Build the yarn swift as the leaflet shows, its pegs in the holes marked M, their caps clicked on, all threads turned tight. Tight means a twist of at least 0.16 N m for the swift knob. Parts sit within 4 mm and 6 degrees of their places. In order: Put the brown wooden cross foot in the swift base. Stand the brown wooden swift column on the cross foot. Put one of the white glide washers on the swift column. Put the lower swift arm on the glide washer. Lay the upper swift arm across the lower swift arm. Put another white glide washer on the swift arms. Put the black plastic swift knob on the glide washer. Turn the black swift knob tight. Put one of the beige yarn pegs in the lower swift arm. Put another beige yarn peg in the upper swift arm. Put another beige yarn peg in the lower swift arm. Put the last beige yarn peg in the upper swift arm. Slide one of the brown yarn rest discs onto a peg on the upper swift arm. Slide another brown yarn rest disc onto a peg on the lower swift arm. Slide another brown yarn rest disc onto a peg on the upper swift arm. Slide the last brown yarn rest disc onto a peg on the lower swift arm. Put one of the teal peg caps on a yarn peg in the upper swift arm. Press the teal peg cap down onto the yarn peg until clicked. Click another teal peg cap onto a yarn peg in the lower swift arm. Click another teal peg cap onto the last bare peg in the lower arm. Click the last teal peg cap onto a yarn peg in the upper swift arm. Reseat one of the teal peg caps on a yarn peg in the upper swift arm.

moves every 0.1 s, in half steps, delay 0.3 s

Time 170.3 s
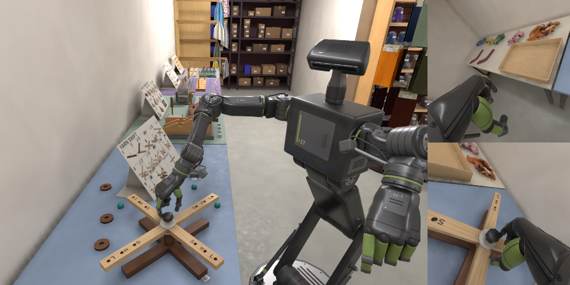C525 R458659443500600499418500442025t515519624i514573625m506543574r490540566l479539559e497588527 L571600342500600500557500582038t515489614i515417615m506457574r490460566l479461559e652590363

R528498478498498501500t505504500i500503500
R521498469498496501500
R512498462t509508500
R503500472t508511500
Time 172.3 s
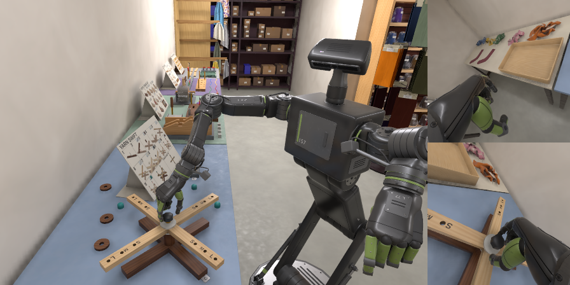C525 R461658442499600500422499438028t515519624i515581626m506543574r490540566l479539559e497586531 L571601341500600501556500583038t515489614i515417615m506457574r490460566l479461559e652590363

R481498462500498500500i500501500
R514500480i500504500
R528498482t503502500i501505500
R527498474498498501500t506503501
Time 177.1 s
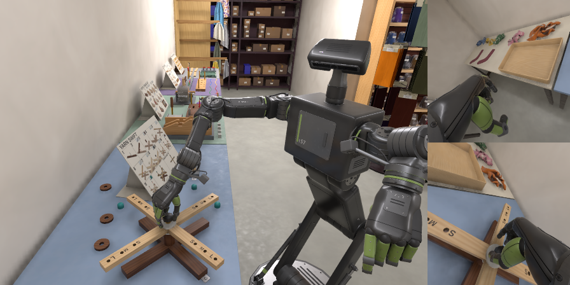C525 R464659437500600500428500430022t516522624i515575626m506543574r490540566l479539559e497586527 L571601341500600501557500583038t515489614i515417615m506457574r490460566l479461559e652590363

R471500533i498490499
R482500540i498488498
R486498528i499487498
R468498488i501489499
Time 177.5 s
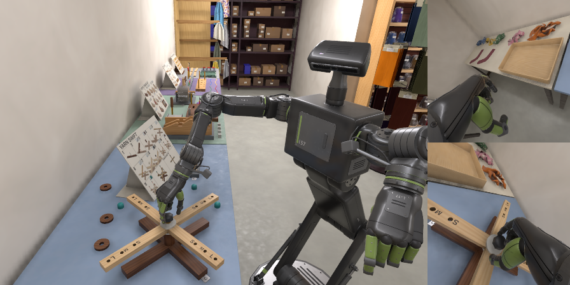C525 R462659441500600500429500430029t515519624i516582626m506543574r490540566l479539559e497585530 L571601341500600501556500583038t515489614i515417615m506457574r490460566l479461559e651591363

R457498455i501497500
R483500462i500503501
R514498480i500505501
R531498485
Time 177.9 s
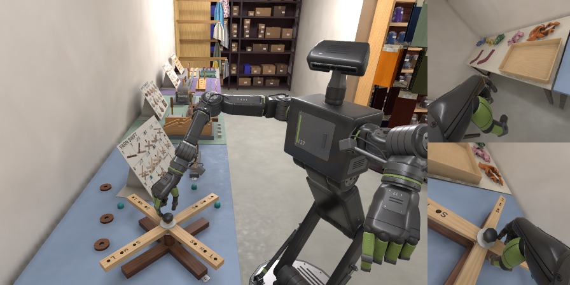C525 R456659443500600500428500430023t515519625i515570624m506543574r490540566l479539559e497587527 L571600342500600500557500582038t515489614i515417615m506457574r490460566l479461559e651591363

R531496479t504501500
R521496469t507503500
R519496475498500501500t508506500
R540498512t507509500
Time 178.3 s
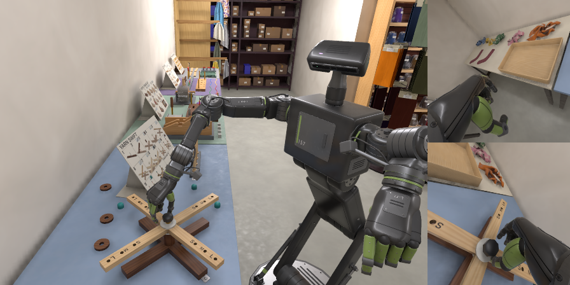C525 R458659438500600500428501430029t510515624i515574625m506543574r490540566l479539559e497586524 L571601342500600500557500582038t515489614i515417615m506457574r490460566l479461559e651591363

R547498543t504510499
R517498543t499502500
R486498526t497499500
R471500527i499494499
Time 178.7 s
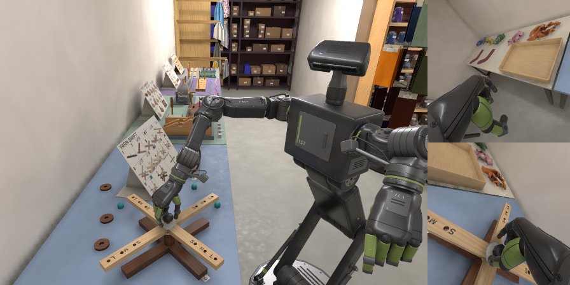C525 R464659436500600500429500430025t517519625i515574625m506543574r490540566l479539559e497585527 L571601341500600501556500583038t515489614i515417615m506457574r490460566l479461559e651591363

R469500534i499492499
R480500541i499489499
R485498530t500499500i500488499
R466498488i500488499
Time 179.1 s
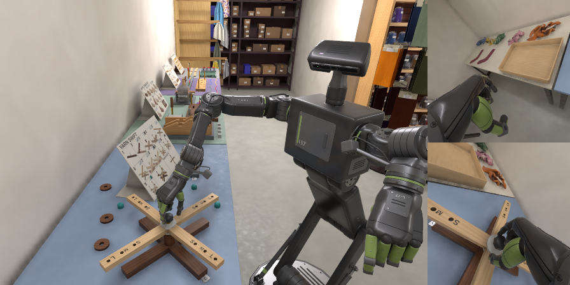C525 R462659441500600499429499430028t515520624i515583626m506543574r490540566l479539559e497585530 L571601341500600501556500583038t515489614i515417615m506457574r490460566l479461559e651591363

R455498456i500495500e503512435
R484498461i500502500e503504453 Le499494498
R514498480i500505501e502496480
R531500485i500504500
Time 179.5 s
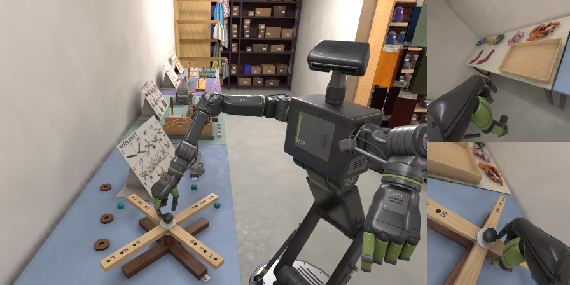C525 R456659442500600499428500430023t515519624i515570625m506543574r490540566l479539559e497587527 L571600342500600500557500582038t515489614i515417615m506457574r490460566l479461559e652590363

R529494480t504502500
R521496469t506504500
R521496476t507507500
R540496512t507510499
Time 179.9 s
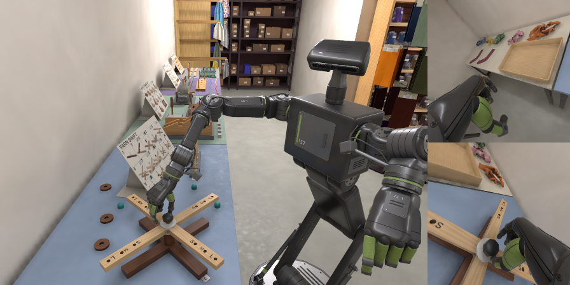C525 R458660437500600500428500430029t510514624i515574625m506543574r490540566l479539559e497586523 L571600341500600500557500582038t515489614i515417615m506457574r490460566l479461559e652590363

R547498543t504510499
R517498543t500502500
R486496526t498499500
R471500527t497497501i499494500
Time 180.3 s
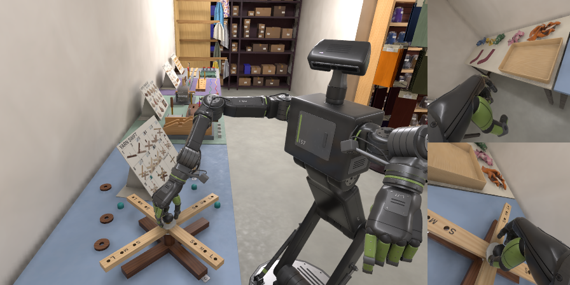C525 R464660436500600500429500430024t517520624i515575625m506543574r490540566l479539559e497584526 L571601341500600501556500583038t515489614i515417615m506457574r490460566l479461559e652590363

R469500534t498498500i499492499
R477500544i498489499
R481500532i499487499
R466498488i500488499
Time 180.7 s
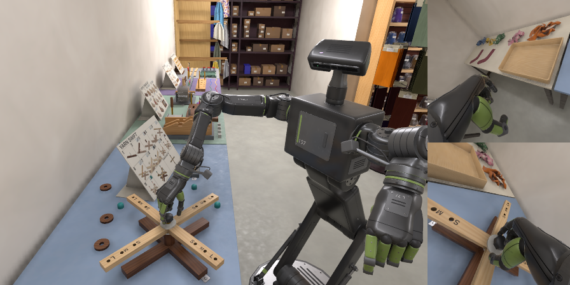C525 R463659440500600499429499429029t516519624i516583626m506543574r490540566l479539559e497584530 L572601341500600501556500583038t515489614i515417615m506457574r490460566l479461559e652590363

R455498456i501496500
R484498461i500502500
R517498482i500504500
R531496485i500504500
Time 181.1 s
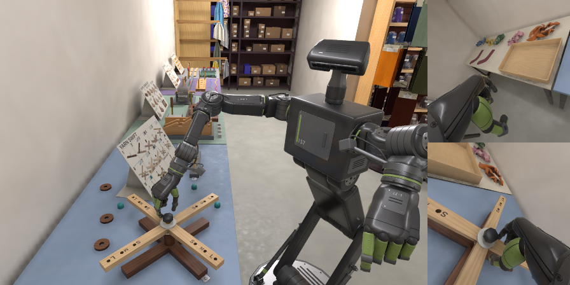C525 R456659443500600499428500430023t515519624i515570625m506543574r490540566l479539559e497586526 L571600342500600500557500582038t515489614i515417615m506457574r490460566l479461559e652590363

R529496480t505501501
R523496469t508502501
R514498466t510505500
R506498475t511510500
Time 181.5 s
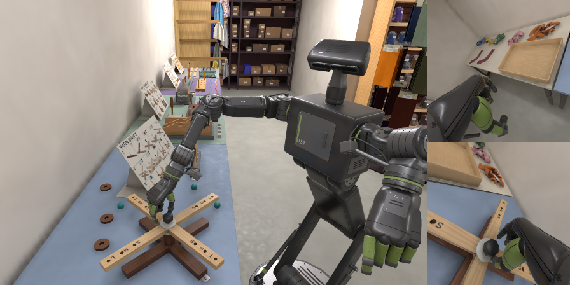C525 R457660438500600500428500430028t508516624i515574625m506543574r490540566l479539559e497586523 L571601342500600500557500582038t515489614i515417615m506457574r490460566l479461559e652590363

Rt508513499
Rt503511499
Rt500508499
R510496516t498506499
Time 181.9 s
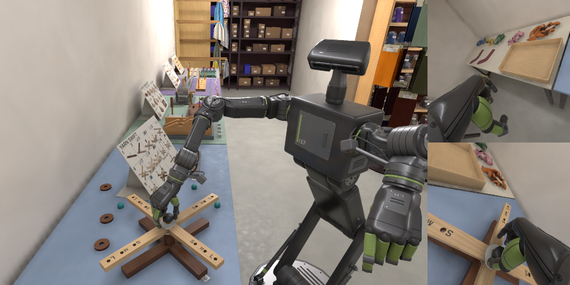C525 R460660432500600500429500430029t519515625i515575625m506543574r490540566l479539559e498586519 L572601341500600500556500583038t515489614i515417615m506457574r490460566l479461559e652590363

R535494539t496505500
R546494554t495502500e494474551
R520496540t496497500
R488498521t497495500
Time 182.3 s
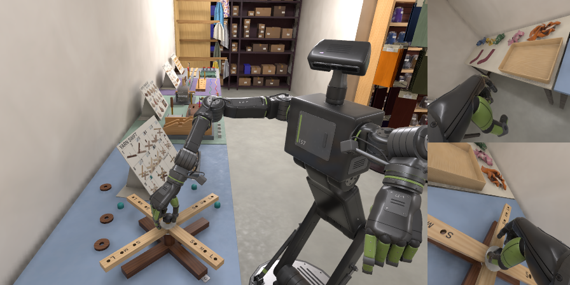C525 R461659433500600500428500430020t521524624i515575625m506543574r490540566l479539559e497585523 L571601341500600500556500583038t515489614i515417615m506457574r490460566l479461559e652590363

R472500522t498495501i499491500
R469498534i498491500
R479500543i498490499
R481500532t500499500i499487499
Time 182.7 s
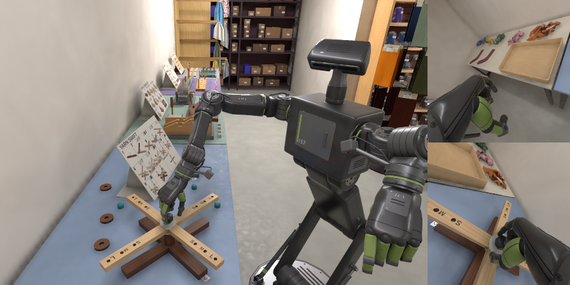C525 R464659439500600499429499429026t516521624i517581626m506543574r490540566l479539559e497583528 L572601341500600501556500583038t515489614i515417615m506457574r490460566l479461559e652590363

R466500488i500488499
R457498455i500495500
R484498461i500503500
R516498480
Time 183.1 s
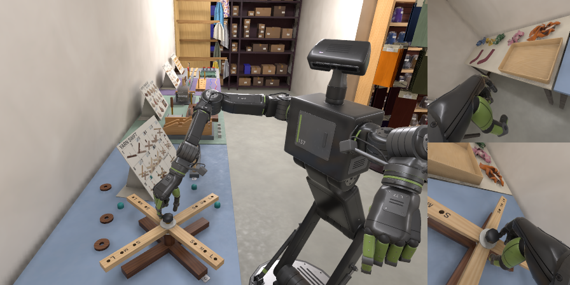C525 R458659445500600499428500430024t515519625i515572625m506543574r490540566l479539559e497584530 L571600342500600500557500582038t515489614i515417615m506457574r490460566l479461559e652590363

R531496485i501504500
R530496477t505502500i500502500
R523496469t508503500
R521496474t510506500
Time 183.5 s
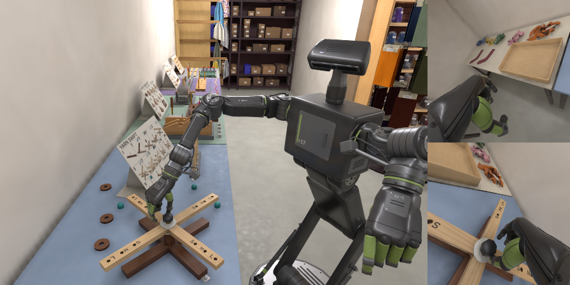C525 R456659438500600500428500430027t510517624i515573625m506543574r490540566l479539559e497585524 L571601341500600501557500582038t515489614i515417615m506457574r490460566l479461559e652590363

R541498509t510510499
R548498541t506511499
R519498542t500503500
R486498526t497499500
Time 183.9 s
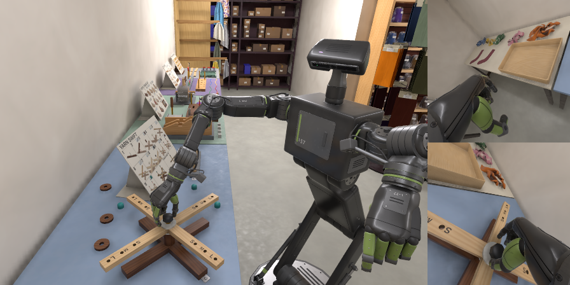C525 R461659434500600500429500430029t516515625i515575625m506543574r490540566l479539559e498584522 L571600341500600500556500583038t515489614i515417615m506457574r490460566l479461559e652590363

R469500527i500495500
R466500537t497498500i498495499
R469500546i498494500
R474502536i498490499
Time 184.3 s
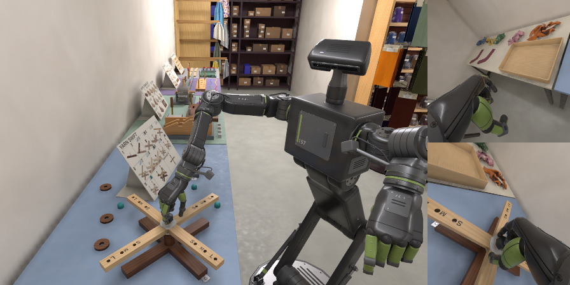C525 R465659438500600499430499429025t517521624i517578626m506543574r490540566l479539559e497583528 L572601341500600500556500583038t515489614i515417615m506457574r490460566l479461559e652590363

R462500494i499488499
R456496458i499492499
R486496460i499500500
R518498479i500503500e504490480
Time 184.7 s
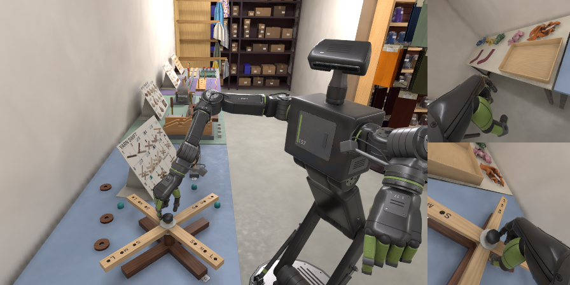C525 R458660445500600500428500430025t515519624i515574625m506543574r490540566l479539559e497584530 L570600342500600500557500582038t515489614i515417615m506457574r490460566l479461559e651590363

R530498483e504488486
R532498476t506500501
R527498468t510500501
R524496473t513503501
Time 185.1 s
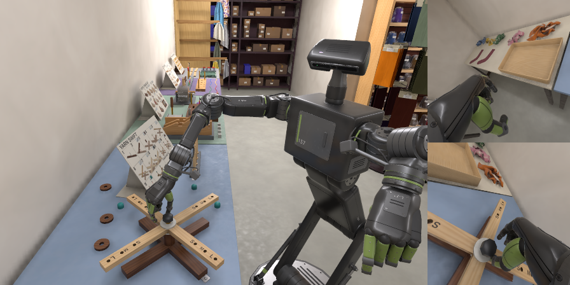C525 R456659438500600500428500430024t508519623i515573625m506543574r490540566l479539559e498584523 L571601341500600501557500582038t515489614i515417615m506457574r490460566l479461559e652591363

R541496509t513508500
R548498541t509510500
R518498540t499503500
R485498524t496500500
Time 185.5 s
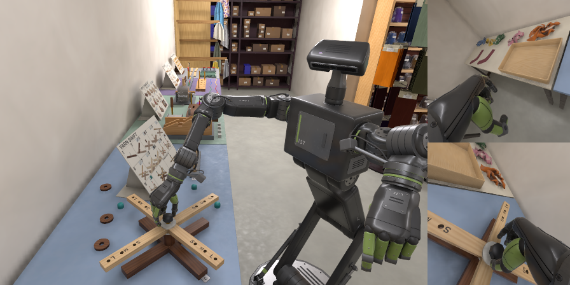C525 R461659434500600500429500430029t515515625i515574625m506543574r490540566l479539559e498583522 L571600342500600500556500583038t515489614i515417615m506457574r490460566l479461559e652591363

R469500527
R468500536i499495500
R474502547t499499500i498493500
R478502535i498489500
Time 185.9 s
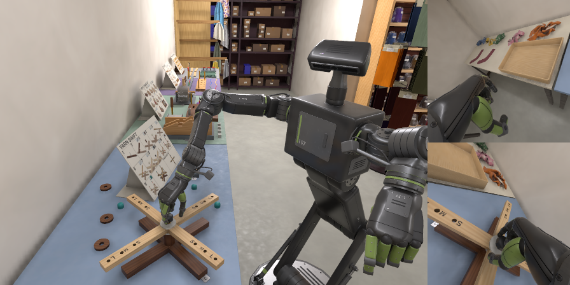C525 R465659438500600499429499429026t517520624i516579625m506543574r490540566l479539559e497582527 L572601341500600501556500583038t515489614i515417615m506457574r490460566l479461559e652591363

R463500491i499487499
R455496456i500493499
R484498461i500501500
R516498480i501504500
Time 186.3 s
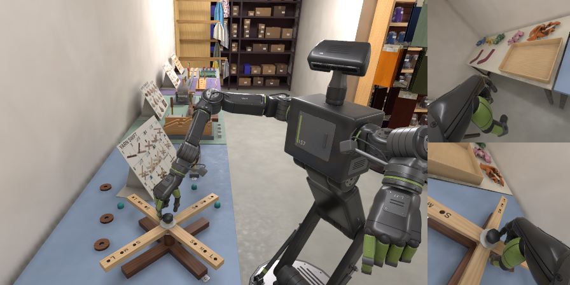C525 R458660445500600499428500430025t515519624i515574626m506543574r490540566l479539559e497583529 L571600342500600500557500582038t515489614i515417615m506457574r490460566l479461559e651591363

R531498485
R533498478i500502500
R523496469t508503500
R514496466t509506500
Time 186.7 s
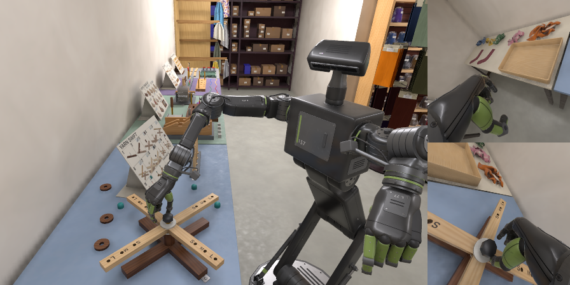C525 R456660438500600500428500430026t509518624i515574625m506543574r490540566l479539559e498584523 L571601341500600501557500582038t515489614i515417615m506457574r490460566l479461559e651591363

R506496475t510510500
Rt507513499
Rt503510499
Rt500508499
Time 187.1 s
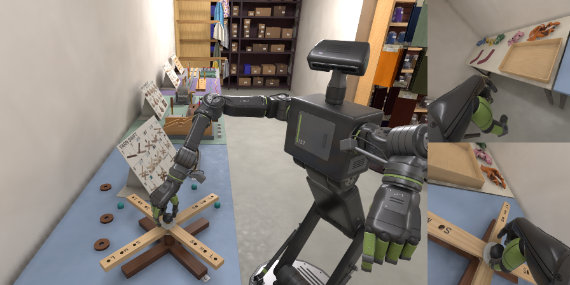C525 R460660433500600500429500430032t515512625i515575625m506543574r490540566l479539559e498584518 L571600342500600500556500583038t515489614i515417615m506457574r490460566l479461559e651591363

Rt498505500
Rt496504500
R519496525t495502500
R547494551t494501500
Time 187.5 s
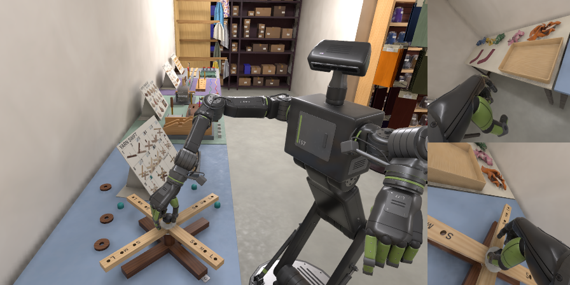C525 R460660432500600500428500430023t521521624i515575625m506543574r490540566l479539559e498584518 L571601341500600500556500583038t515489614i515417615m506457574r490460566l479461559e651591363

R535494553t494499500
R502496529t498496500
R476500521t500496500e499498504
R468500530t501496500i499492499e499496511
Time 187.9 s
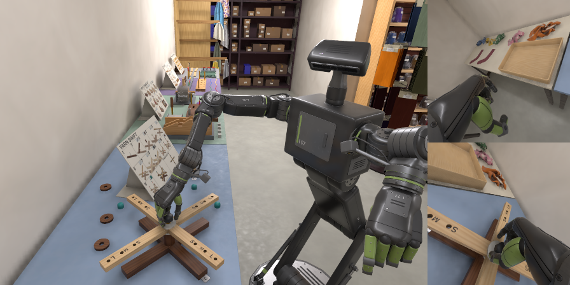C525 R466659438500600499428499430022t516524624i515578626m506543574r490540566l479539559e497581527 L571601341500600501557500582038t515489614i515417615m506457574r490460566l479461559e651591363

R470500542i498492499
R480502547i498489499
R475500515i499487499
R455498467i500489499
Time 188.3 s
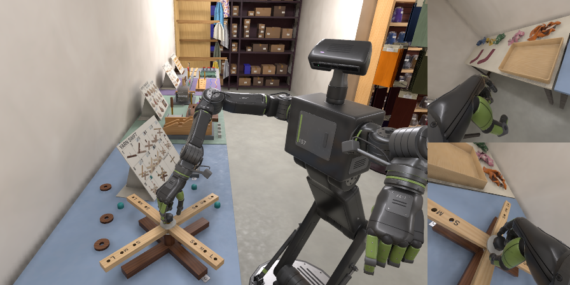C525 R462659441500600499429499429028t515520624i517582626m506543574r490540566l479539559e497581529 L572601340500600501556500583038t515489614i515417615m506457574r490460566l479461559e652590363

R469496452i500499500
R505498471501500502500i500504500
R525498485
R532498483
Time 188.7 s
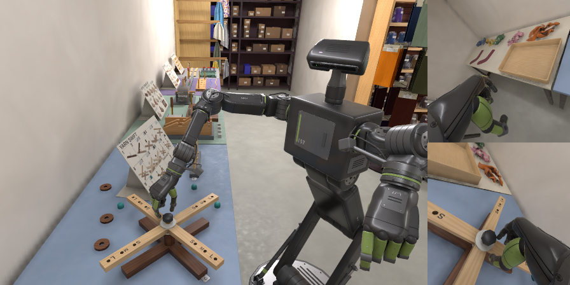C525 R454659441500600499428500430023t515519624i515570625m506543574r490540566l479539559e497583524 L571600342500600500557500582038t515489614i515417615m506457574r490460566l479461559e652590363

R527496474t506503501
R518496466t508505501i500501501
R529496492t509508500
R551498531t508512499
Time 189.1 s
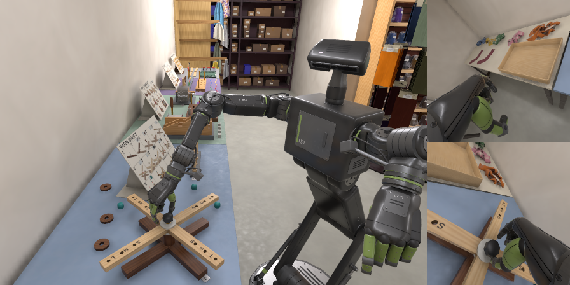C525 R458659437499600500429500430029t509514624i515574625m506543574r490540566l479539559e498582521 L571600342500600500557500582038t515489614i515417615m506457574r490460566l479461559e652590363

R535498545t503506499
R500498532t498500500
R474498524t497498500i500496499
R468500530i499494499
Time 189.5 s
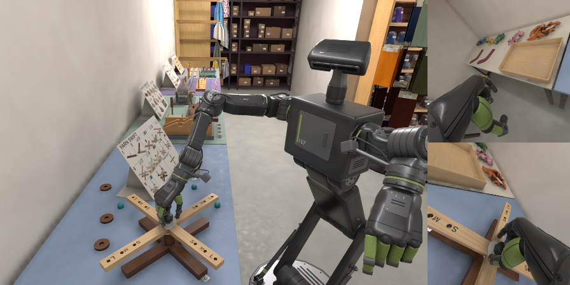C525 R466659437499600500429499430024t518521624i515577626m506543574r490540566l479539559e497580526 L571601341500600501556500583038t515489614i515417615m506457574r490460566l479461559e652590363

R470500542i498493499
R480500547i498490499
R473500514i499487498
R455498467i500489498
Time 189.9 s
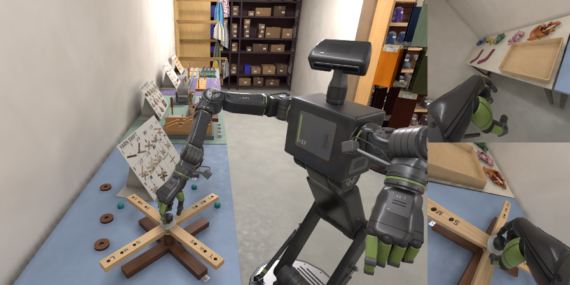C525 R462659441499600499429499429028t515519624i517583626m506543574r490540566l479539559e497581529 L572601341500600501556500583038t515489614i515417615m506457574r490460566l479461559e652590363

R469498453i500499500
R504498473i500503501e503496467
R525498485i500504501e503488484
R531498481
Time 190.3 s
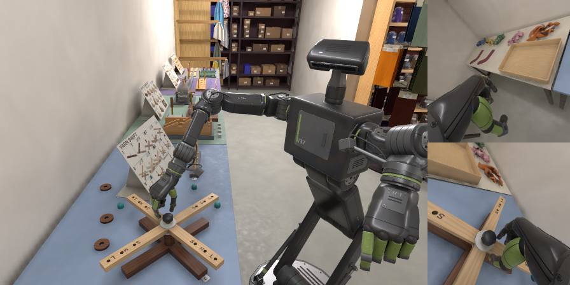C525 R454659441500600499428499430022t515519624i515570624m506543574r490540566l479539559e497583524 L571600342500600500557500582038t515489614i515417615m506457574r490460566l479461559e652590363

R527498474t506502501
R520496466t509504501
R530496490t510507500
R552498529t511512500
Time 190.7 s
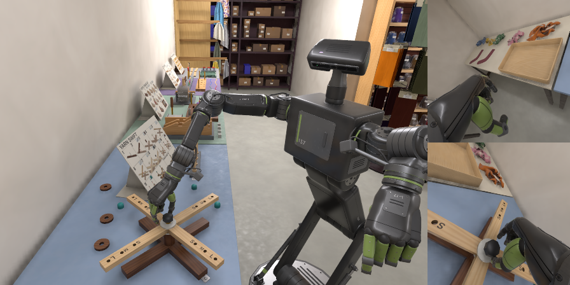C525 R458660437499600500428500430029t508515624i515574625m506543574r490540566l479539559e498581521 L571600342500600500557500582038t515489614i515417615m506457574r490460566l479461559e652590363

R535500547t504506499
R498498532t498500500
R475498526
R469498532i499495500
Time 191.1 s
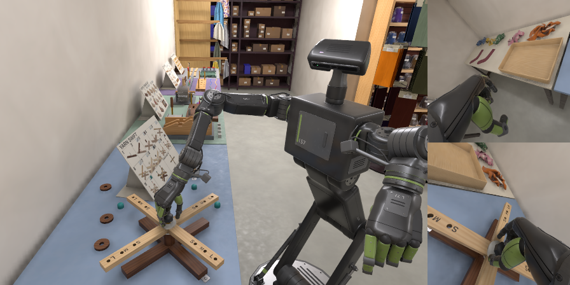C525 R466660437499600500429499430024t518520624i515576625m506543574r490540566l479539559e498579525 L571601341500600501556500583038t515489614i515417615m506457574r490460566l479461559e652590363

R470500542i498494500
R475502549t499499500i497492499
R467502520i498487499
R452498472i499487499
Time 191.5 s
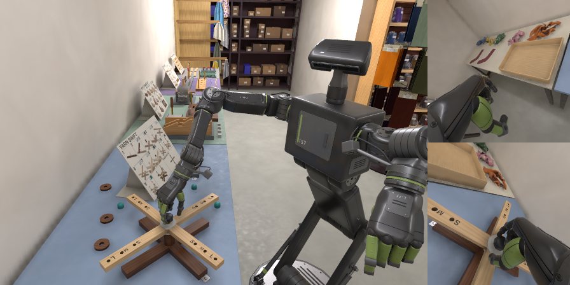C525 R463659440500600499430499429028t516519624i518582626m506543574r490540566l479539559e497579528 L572601341500600501556500583038t515489614i515417615m506457574r490460566l479461559e652590363

R468496456i500497500
R505498471i500502500
R526500485i501504500
R531498481i500503500
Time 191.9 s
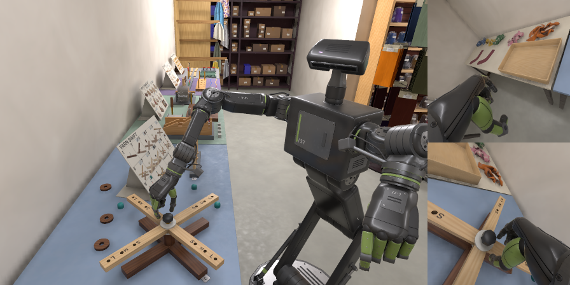C525 R454659441500600499428500430023t515519624i515571625m506543574r490540566l479539559e498582523 L571600342500600500557500582038t515489614i515417615m506457574r490460566l479461559e652590363

R529498473t507501500
R518496466t509504500
R507496470t510507500
Rt509511500
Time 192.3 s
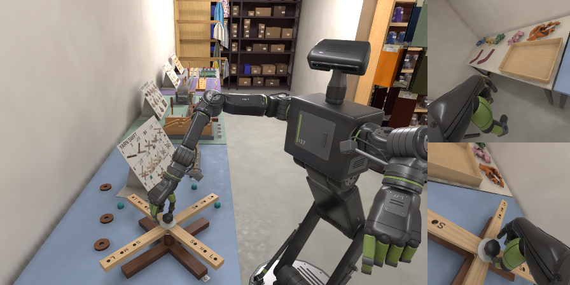C525 R458660437499600500428500430029t508514624i515574625m506543574r490540566l479539559e498581521 L571600342500600500557500582038t515489614i515417615m506457574r490460566l479461559e652590363

R499498496t505512500
Rt501510499
Rt499507499
Rt497504499
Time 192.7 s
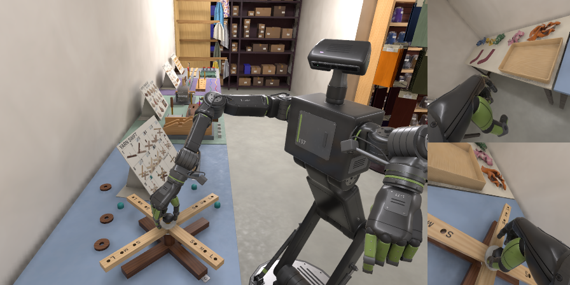C525 R460660432500600500429500430028t520516625i515575625m506543574r490540566l479539559e499582517 L572601341500600501556500583038t515489614i515417615m506457574r490460566l479461559e652590363

R508496512t495503500
R532492538t494502500
R545492557t494499500e495470553
R519494544499498498500t496496500
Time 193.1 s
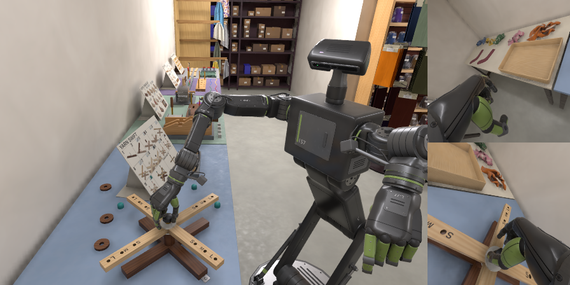C525 R460660432500600500428499430021t521523624i515575625m506543574r490540566l479539559e499582518 L571600341500600500556500583038t515489614i515417615m506457574r490460566l479461559e652590363

R487498524t499495500
R472500524i499491499
R470500536i499491499
R473500545i498490499
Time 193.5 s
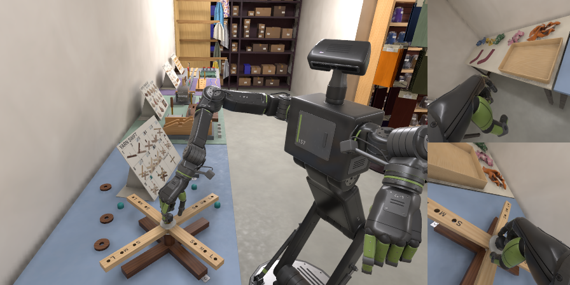C525 R465659439500600499430499429025t514522624i516582626m506543574r490540566l479539559e498578525 L571601341500600500556500583038t515489614i515417615m506457574r490460566l479461559e652590363

R476500536i498487499
R466500493i499486499
R458498457500498500500
R486498458i500502500
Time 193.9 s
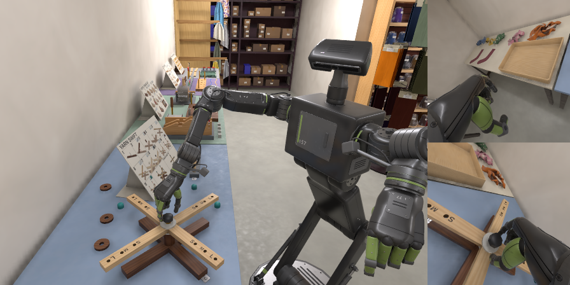C525 R460659444500600500429500429027t515519624i515579626m506543574r490540566l479539559e497578530 L571601341500600501556500583038t515489614i515417615m506457574r490460566l479461559e651590363

R518500479i500505500
R531498485
R531496479t505500501
R521496469t508502501
